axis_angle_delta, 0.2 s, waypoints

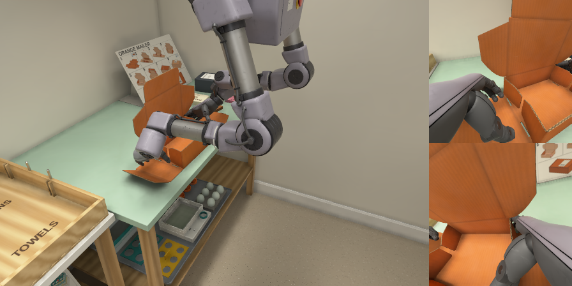R 287 -100 792, -13 79 -60, 96 -6 -28, 96, tips 15 -38 106, 29 132 105, 5 134 105, -19 133 102, -45 126 80. L 289 159 804, -9 -55 -83, -99 15 0, 62, tips 15 -8 125, 24 -84 126, 5 -85 125, -14 -85 122, -36 -85 109. Base. Camera -287 881 1430, 37 -76 -53, -90 -44 -1

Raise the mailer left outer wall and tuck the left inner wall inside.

right position: -0.3 0.3 -0.6; rotation: 0.15 -0.98 -0.11 1.8; thumb: -1.0 0.9 0.5; index: 0.0 -0.3 0.2; middle: 0.0 0.0 0.0; ring: 0.0 0.0 0.0; little: 0.0 -0.2 0.3
left position: -0.5 3.6 1.4; rotation: 0.79 -0.21 -0.57 8.1; gripper: 5.5; thumb: 0.0 -0.2 0.0; index: 0.0 0.2 0.0; middle: 0.0 0.2 0.0; ring: -0.1 -0.1 0.0; little: 0.0 0.0 0.0
base: 0.0 0.0 0.0
